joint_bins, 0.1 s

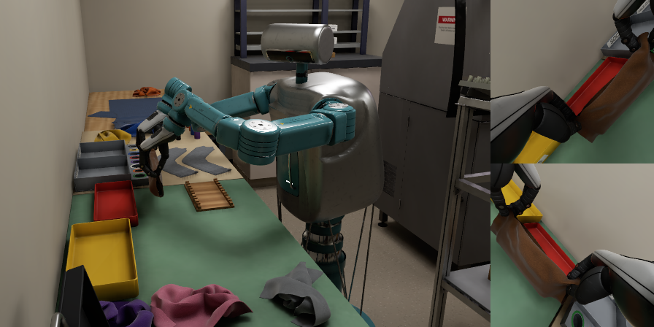R joints 79 24 -51 104 43 -99 47, 580 -104 141, 0 0 -100, 99 15 0, 0, tips 12 47 121, 23 55 125, 4 56 126. L joints 100 31 -79 100 60 -84 61, 586 98 140, -3 0 -100, -99 12 3, 0, tips 17 -44 122, 17 -58 125, 4 -52 123. Torso joints 228. Base. Camera 706 1432 589, -27 -91 -31, -96 28 0

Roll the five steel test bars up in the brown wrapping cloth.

129 128 128 128 129 128 128 0 128 128 128 128 128 128 128 128 128 128 128 128 129 128 128 128 0 128 128 128 128 128 128 128 128 128 127 128 128 128
